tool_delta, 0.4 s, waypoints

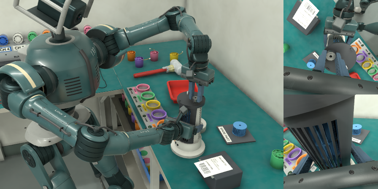R 176 746 1010, 53 35 77, 83 -1 -56, 91. L 187 603 977, 0 100 0, -76 0 65, 23. Base. Camera 871, -1 52 86, 100 2 0

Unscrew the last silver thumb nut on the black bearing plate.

R499500500500500500498 L499500500501499397498 B500500500
